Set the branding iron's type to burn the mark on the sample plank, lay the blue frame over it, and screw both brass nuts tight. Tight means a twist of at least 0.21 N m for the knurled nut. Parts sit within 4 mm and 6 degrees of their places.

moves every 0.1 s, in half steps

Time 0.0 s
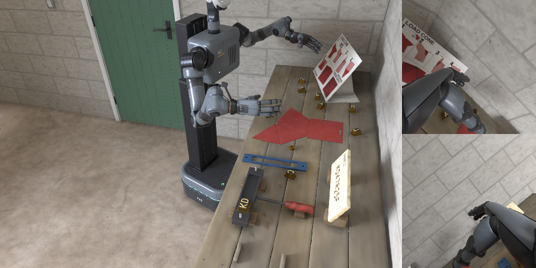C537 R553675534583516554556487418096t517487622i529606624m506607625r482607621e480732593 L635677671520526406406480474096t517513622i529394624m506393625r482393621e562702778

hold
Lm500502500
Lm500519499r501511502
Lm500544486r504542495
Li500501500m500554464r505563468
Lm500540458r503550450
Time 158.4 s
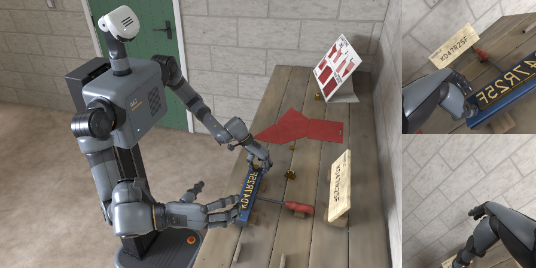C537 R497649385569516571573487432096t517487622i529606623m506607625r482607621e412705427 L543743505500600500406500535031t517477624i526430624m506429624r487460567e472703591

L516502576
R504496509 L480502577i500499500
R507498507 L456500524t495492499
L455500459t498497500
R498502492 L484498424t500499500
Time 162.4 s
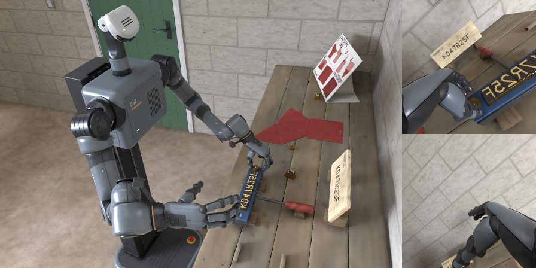C537 R496648385569516571572487432096t517487622i529606623m506607625r482607621e411705427 L544743513500600500406500535037t520483624i526430624m506430625r487460567e470703593

R504498509 L465502559t494492499
R505500503 L453502492t498496499e476502508
L467500436e508518465
R496504491 L502500418e535522444
R494502491 L534500443i499510499
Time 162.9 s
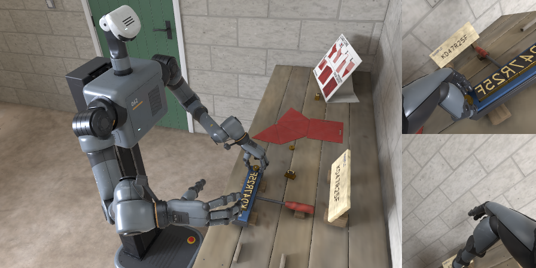C537 R497649386569516571573487433096t517487622i529606623m506607625r482607621e412705427 L540744506500600500406500535031t517476623i526428625m506429625r487460567e468704593

L545498507i500503499
L535500565t500501500
L498500582i500499500
R505498510 L467502564t490494500
R507500507 L454502494
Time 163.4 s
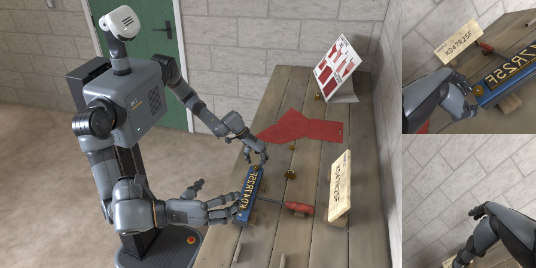C537 R497648387569517571573487433096t517487622i529606623m506607625r482607621e411705427 L539744518500600500406500535032t516478624i526429625m506430625r487460567e465701599

L467500436t500499500
R498504489 L500498415
R491504485 L529500431i499509499e550508451
R489500491 L539498498
L530500554i500501500
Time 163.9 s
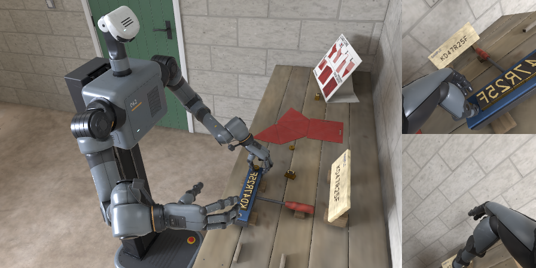C537 R496649384569516571572487432096t517487622i529606623m506607625r482607621e411705427 L543743506500600500406500535031t523478624i526430624m506430625r487460567e471704590

R505494515 L502500549
R509496513 L483502523t490499500i500499500
R507500507 L485502505t488497499
R504502500
R499502494 L500500496t500499500
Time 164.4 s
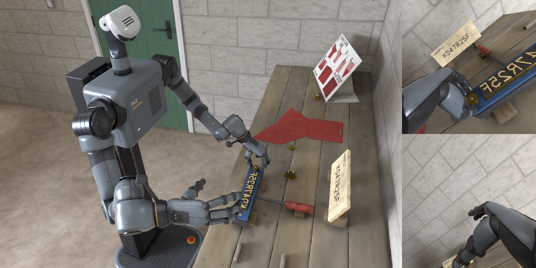C537 R498648386569516571573487433096t517487622i529606623m506607625r482607621e412705427 L541744511500600500406500535031t514477623i526429624m506430625r487460567e468703594

R496500495 L499498494t502500500
L498496499t502503500i500497500m500497500
L501484503t501509500i501492500m500491500
R499500502 L503470502498500499500t500514500i501487500m500486500
R498500499 L517464511495498490500t500515500i501486500m500486500
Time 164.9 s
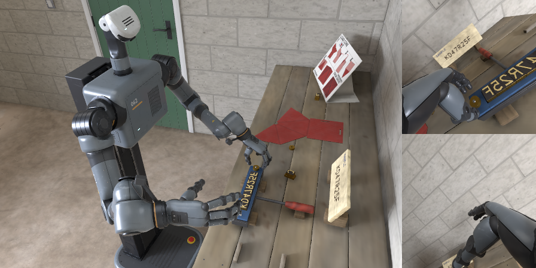C537 R497648386569516571573487433096t517487622i529606623m506607625r482607621e412705427 L542739511502600499406502535052t517487623i527419625m506418625r487460567e468703594

R498500499 L532468528491496480500t500510500
L547476542488494474500
L560486552487492468500e472490530
L569494560491490469500e475490524
L574498566495490473500
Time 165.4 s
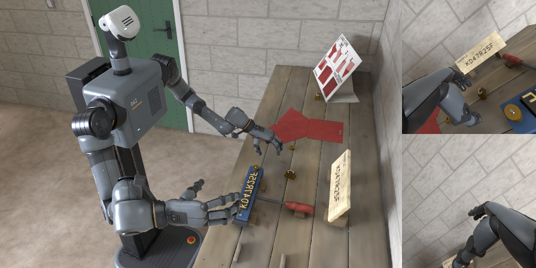C537 R497648386569516571573487433096t517487622i529606623m506607625r482607621e411705427 L558734524528596491408529527066t516495623i527412625m506412625r487460567e463700601

L576502567497490482500
L575506569501490491500
L574510570503490502500
R502500501 L574514570506492513500
L570520568507494523500
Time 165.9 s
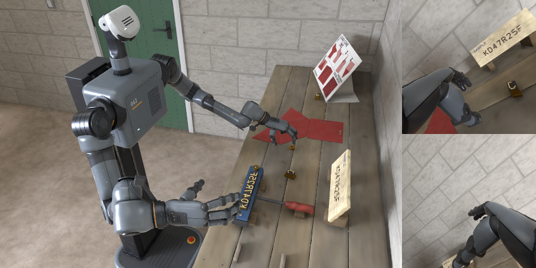C537 R497648386569516571573487433096t517487622i529606623m506607625r482607621e411705427 L579737544527596496406527520066t516495623i527412625m506412625r487460567e469696604

L566526568507494530500
L559532563506494532500
L550536555504494531500
L535534539502496523500
L523528524500498512500
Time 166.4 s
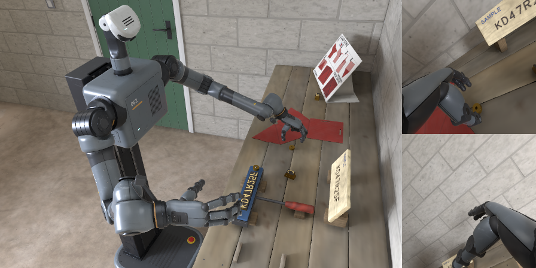C537 R497648386569516571573487433096t517487622i529606623m506607625r482607621e411705427 L592746558501600499401501516066t516495623i527412625m506412625r487460567e486687603

L512520515501500506500
L506510506
L502504501
hold
hold
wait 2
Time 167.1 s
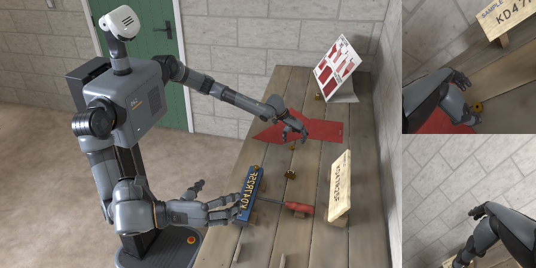C537 R497648386569516571573487433096t517487622i529606623m506607625r482607621e411705427 L593748560500600500401500516066t516495623i527412625m506412625r487460567e488687601

L500514504t500493500i499506500m500506500
L499528509t500488500i499512500m500511500
L499536509t500487500i499512500m500512500e500506496
L500538507t500497500i500501500m500501500e500506493
L500534504t501494499i500502499m500502499r500499498e499508490
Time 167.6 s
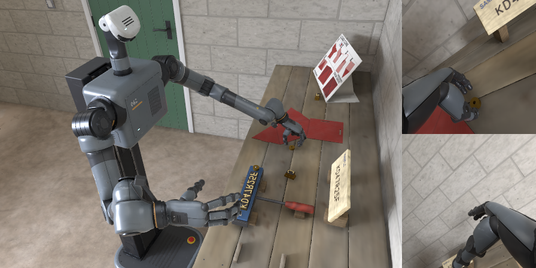C537 R497648386569516571573487433096t517487622i529606623m506607625r482607621e411705427 L593755562500600500401500516044t516483624i526423625m506423625r487460567e488688600

L500528500t500498500i500503500m500503500r500499500
L500518500t500497500m500505500r500500501
L500510500t500497500m500502500r500500501
Lt500499500i500501500m500501500
Lt500497500i500502500m500502500
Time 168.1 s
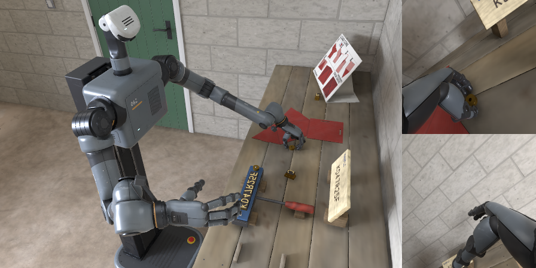C537 R497648386569516571573487433096t517487622i529606623m506607625r482607621e411705427 L593760562500600500401500516037t517479623i526426625m506426624r487460567e488690598

Lt500501500i500501500m500501500
hold
Lt500499500i500502500m500502500
Lt500492500i499508500m500508500
Lt500489500i499512500m500512500
Lt500489500i499511500m500511500
Lt500499500i500500499m500500499
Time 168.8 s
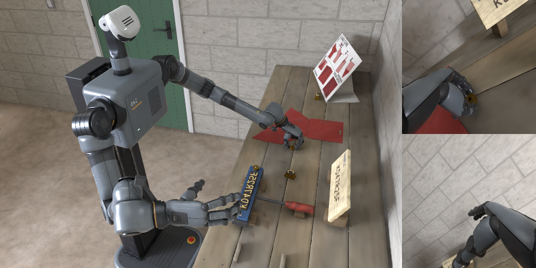C537 R497648386569516571573487433096t517487622i529606623m506607625r482607621e411705427 L593760562500600500401500516020t517473624i525436625m506436625r487459567e488690598

Lt501494498i500500499m500501498r500500498
Lt501489496i500503498m500503497r500500497
Lt501489497r500500497
L500496500t501489497i499507498m500507498r500500497
L500482500r500500497
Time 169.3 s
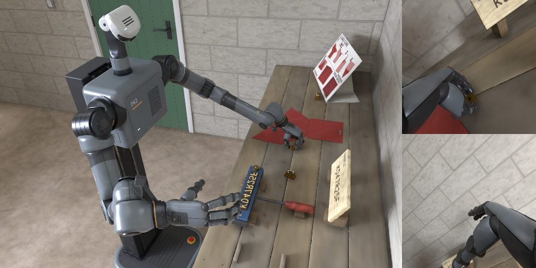C537 R497648386569516571573487433096t517487622i529606623m506607625r482607621e411705427 L593760562500600500401500516020t517471623i525435624m506435624r487459563e488690598

L498462499r500500497
L494442487499500497500r500500497
L488428471500502493500
L478426448500502488500r500499497
L468434428498502485500
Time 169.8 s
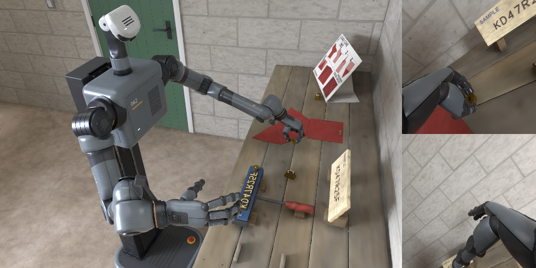C537 R497648386569516571573487433096t517487622i529606623m506607625r482607621e411705427 L591746557504600500401504517019t517471623i525436624m506435624r487459559e485688603

L462446417496504483500
L460458411495504485500r500499499e486520489
L456468408496504488500
L452472408495504490500
L449476409493504493500
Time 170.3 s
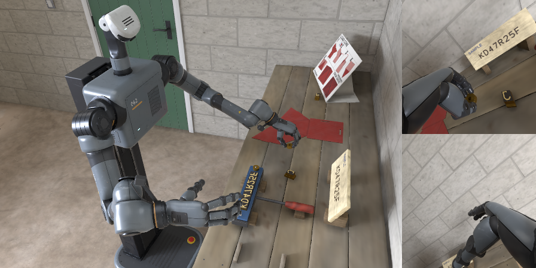C537 R497648386569516571573487433096t517487622i529606623m506607625r482607621e411705427 L579733530519598496404519520019t517471623i525436624m506435624r486458557e481694599

L449480409493506496500
L446484409495506497500
L443488410496506500500e499520464
L442490412496506502500e503518462
L441492413498506503500e504520456
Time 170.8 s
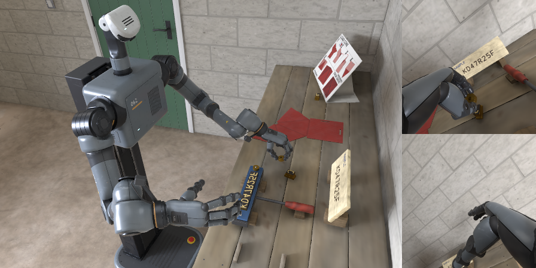C537 R497648386569516571573487433096t517487622i529606623m506607625r482607621e411705427 L564729505521597490405522524019t517471623i525436624m506435624r486458557e480701588

L439496414498506506500e504520453
L436496414497506508500e504516448
L435498416501506510500
L435502416502506511500
L434504418505506510500
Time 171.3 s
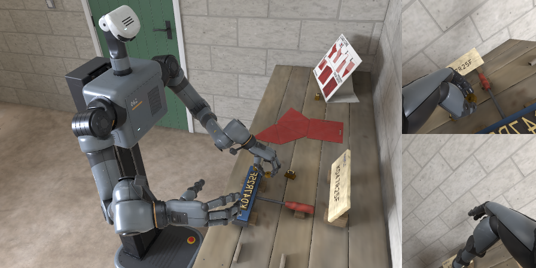C537 R497648386569516571573487433096t517487622i529606623m506607625r482607621e411705427 L547728481513599489405515529019t517471623i525436624m506435624r486458557e480706573

L431506418505506510500
L430510420507506511500
L431512421510504511500e503500428
L431516421510504511500e517488432
L434522425510506511500e532478442
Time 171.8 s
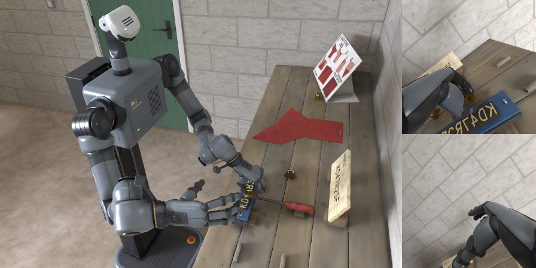C537 R497648386569516571573487433096t517487622i529606623m506607625r482607621e411705427 L527732459503600497406503534019t517471623i525436624m506435624r486458557e482706554

L452524446507504507500e536476459
L470520465e528480475
L484512480501500503500e520486487
L491506492e514490492
L497502498e508494498
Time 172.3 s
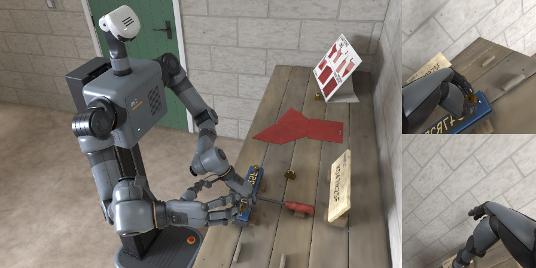C537 R497648386569516571573487433096t517487622i529606623m506607625r482607621e411705427 L519736449499600501406499535019t517471623i525436624m506435624r486458557e489701547

L497502498500502500500
hold
hold
hold
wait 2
L499500497500498500500
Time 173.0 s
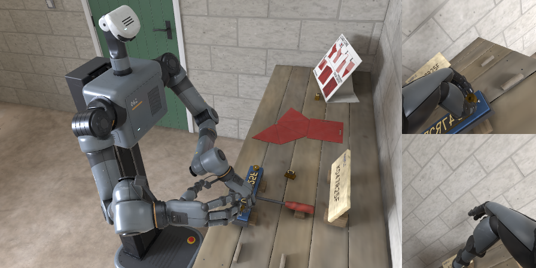C537 R497648386569516571573487433096t517487622i529606623m506607625r482607621e411705427 L519737449499600501406499535019t517471623i525436624m506435624r486458557e489701547

L497500493501496503500e505496492
L496502491e510492492
L499506494e509492496
L500510500e509494501
L500510500t500489497i500505499e508496503
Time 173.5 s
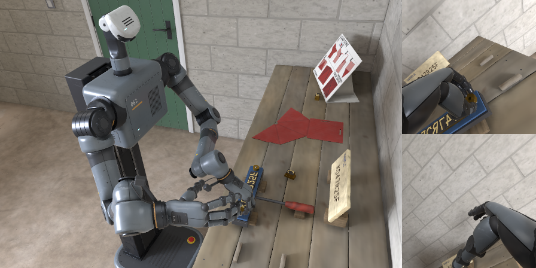C537 R497648386569516571573487433096t517487622i529606623m506607625r482607621e411705427 L518739448498600501406498534019t517471623i525436624m506435624r486458557e491699546

L500510500
L500510500
L499512502
L499512502
L500510500
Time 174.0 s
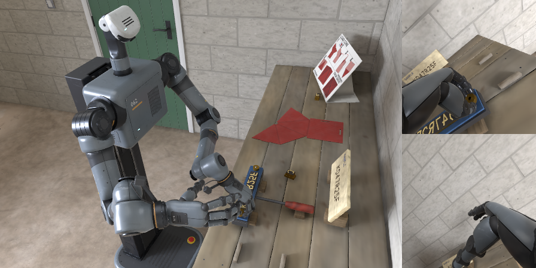C537 R497648386569516571573487433096t517487622i529606623m506607625r482607621e412705427 L518742448498600501406498534019t516471623i525435624m506435624r486458557e491700546

L500506500
hold
hold
Lt501490498
L500500500t500495499i500503499m500503499
Lt500500499i500499500m500499500
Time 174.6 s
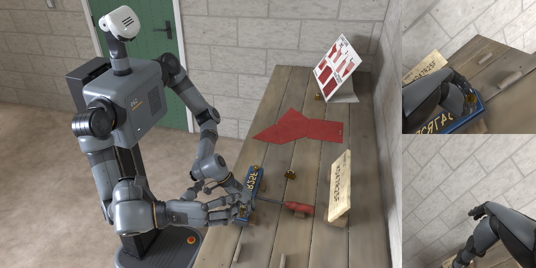C537 R497648386569516571573487433096t517487622i529606623m506607625r482607621e411705427 L518742448498600501406498534020t516472623i525436624m506435624r486458557e491700546

Lt500501500
Lt500501500i500498500m500498500
Lt500502500i500498500m500498500
Lt500502500i500497500m500497500
Lt500502500
Li500498500m500498500r500501504
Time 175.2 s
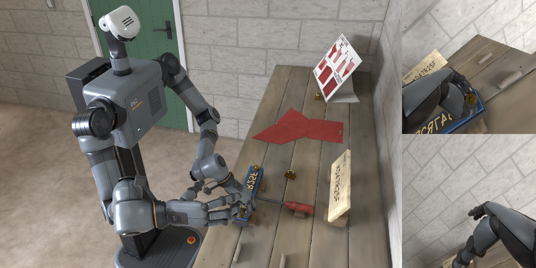C537 R497648386569516571573487433096t517487622i529606623m506607625r482607621e412705427 L518742448498600501406498534027t516475623i525431624m506431625r486458557e491700546

Lt501502500i500498500r500501505
Lm500499500r500501505
L493498507498500499500r500501505
L485496516498500496500r500501505
L474498496
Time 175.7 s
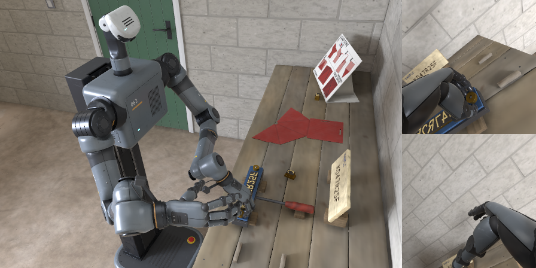C537 R497648386569516571573487433096t517487622i529606623m506607625r482607621e412705427 L517742448499600500406499534031t517477623i526429625m506430625r487459564e490700548

L461500457
L486500444i500505500
L541502462i500502500m500508499e516478467
L568500508498500499500m500505499e527484513
L557500560m500501500e522502559
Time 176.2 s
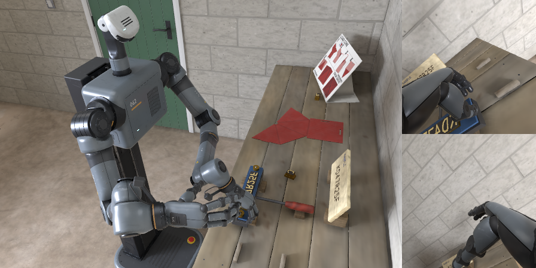C537 R496649385569516571573487432096t517487622i529606623m506607625r482607621e411705427 L521742442500600500406500534031t517477623i526430625m506430625r487460566e491698541

L507500571e502514565
L453506556503498499500t494498501i500499500m500499500e482520543
R504498505 L432512502t492497501e476516497
L446504442t496499500e481500443
R498502492 L487504428t498500500i499508499
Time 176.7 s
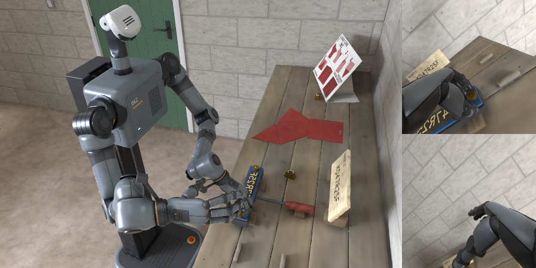C537 R498648387568517571573487433096t517487622i529606623m506607625r482607621e412705427 L515741447501600499405501532036t516476624i526425625m506423626r487460566e489700545

L538506448i499506500m500507499
R492500495 L566502504t501501500i500501500m500505499
L554498560m500501500
L506498573e507512568
R504498509 L456502555t494498499
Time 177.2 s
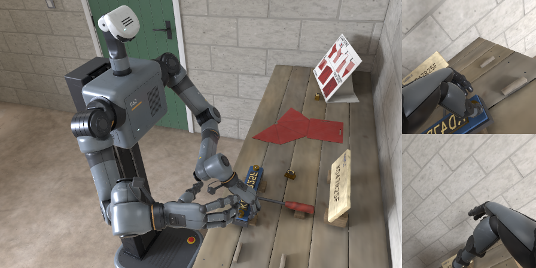C537 R496648385569516571572487432096t517487622i529606623m506607625r482607621e411704427 L522741446500600498406500534035t527481624i526430625m506430625r487460566e491699548

R507500507 L436508504t493496499
L448502444t497498500
R497502493 L488504429i499508499
L538506448t499500500i500505499
R492500495 L564502503i500501500m500505499e527484505
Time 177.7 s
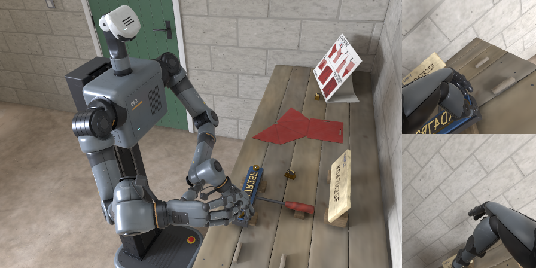C537 R497649386569516571573487433096t517487622i529606623m506607625r482607621e412705427 L518742441500600500406500533031t517477624i526430624m506429625r487460566e489699540

L552500559m500501500
L507500571i500499500
R505496508 L456504555t494499500
R507500504 L432512502t492499500
L446504442t497500500
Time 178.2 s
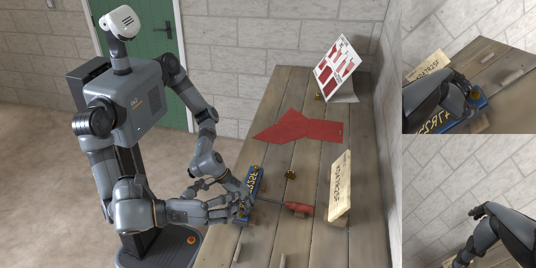C537 R497648387569517571573487433096t517487622i529606623m506607625r482607621e412705427 L516741450501600499406501533035t518477624i526423625m506428625r487460566e489701549

L486506429t499500500i499507500e498484435
R495502492 L539508449m500506499e518476457
R493500496 L569504503i500501500m500505499e525486506
L555498559m500501500e520502555
R505496510 L505498571
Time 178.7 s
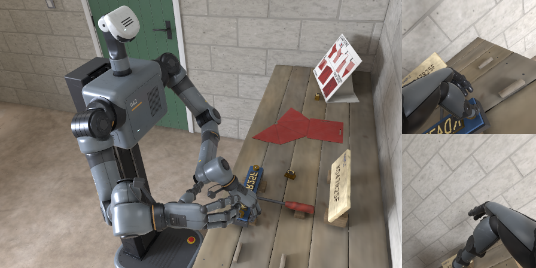C537 R496649385569516571572487432096t517487622i529606623m506607625r482607621e411705427 L523742444499600499406500534033t526479624i526430625m506430625r487460566e492699544

L453504556t494498500
L432512502t492498500
R503502499 L446504442t497499500
R498502492 L487506428m500501499
R494502491 L539508449i500505500m500506499e518476457
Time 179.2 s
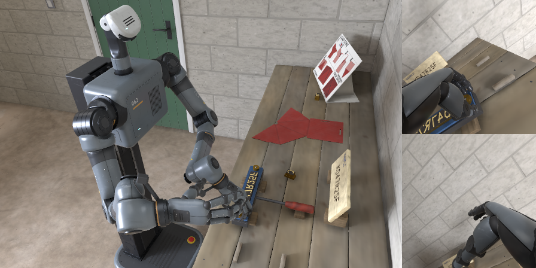C537 R498648387568517571573487433096t517487622i529606623m506607625r482607621e412705427 L514742443500600499406501533032t516477624i526429625m506426625r487460566e487700542

R493500496 L566504504i500501500m500504499
L555498559t501500500m500501500
R504496509 L506500570
R505496508 L455504557t494499499
R506500506 L433510505t492499499e479514499
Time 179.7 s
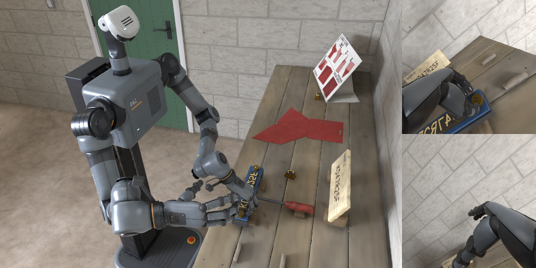C537 R496648386569516571573487432096t517487622i529606623m506607625r482607621e411705427 L518742451500600499406500533031t520477624i526430625m506429625r487460566e489701550

R504502500 L446504442t496500500e486496444
L487506428t498500500
R495502490 L538508448i500504499
R491502492 L567506502i500501500m500504500
L554500558m500501500
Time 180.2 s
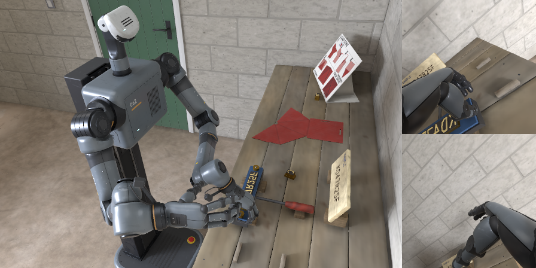C537 R497649385569516571573487432096t517487622i529606623m506607625r482607621e411705427 L520742441500600500406500533030t516477623i526430624m506429625r487460566e490698541

R504496509 L506498570i500499500e506512565
R505496510 L456504555t494499500m500499500e488518545
R507498507 L434510503t492499500e478516498
L446504442e481500443
L488506429t498500500i499507500e496486436
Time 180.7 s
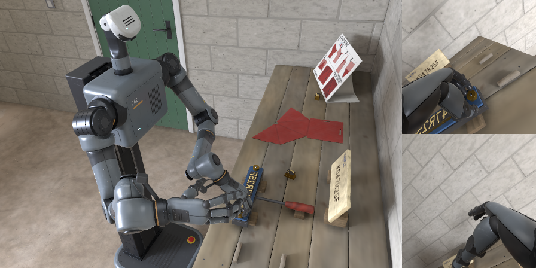C537 R498648387569517571573487433096t517487622i529606623m506607625r482607621e412705427 L515742449501600499405501533035t517477624i526424625m506427625r487460566e488701545

R494504491 L538508448i500504500m500506499e513478456
R493502493 L566504501t501500500i500501500
L554498558m500501500
R504496509 L506500570i500499500
R504496509 L454504554t494498500
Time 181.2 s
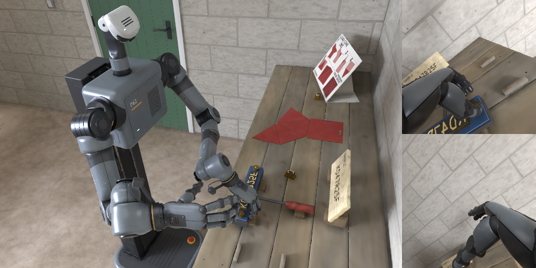C537 R496648385569516571572487432096t517487622i529606623m506607625r482607621e411705427 L522741448500600499406500534032t523478624i526430625m506430625r487460566e491700548

R507500507 L432512502t492498500
L446504442t497499500e485498445
L487506428t498500500i499507499e501484434
R494502491 L539508449e516478456
R493500493 L564504500t501500500i500501500m500504500
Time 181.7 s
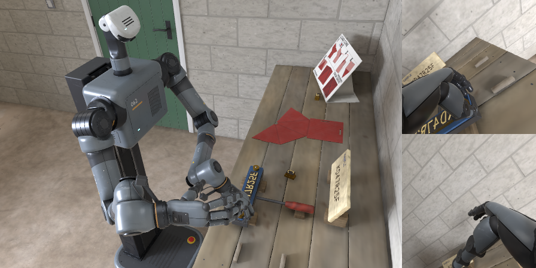C537 R497649386569516571573487433096t517487622i529606623m506607625r482607621e411705427 L518743441500600500406500533031t516477624i526430625m506429625r487460566e489699540

L547498553m500501500
R504496509 L511498557
L485502528t494499500
R506500506 L480506506t489496499
Lt493497499
